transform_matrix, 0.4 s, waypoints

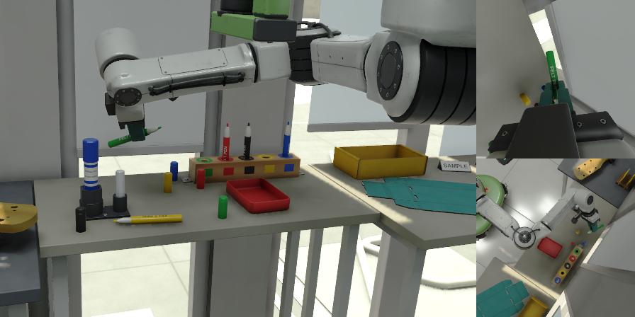R 970 124 117, 52 -35 -78, 76 -22 61, 13. Camera -99 500 420, 83 -48 -30, -48 -87 7
matrix: 0.384 0.760 0.525 0.970 0.911 -0.221 -0.348 0.124 -0.148 0.612 -0.777 0.117; gripper: 0.013

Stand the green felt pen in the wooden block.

matrix: 0.166 0.813 0.558 0.967 0.831 0.190 -0.524 0.070 -0.532 0.550 -0.644 0.129; gripper: 0.000
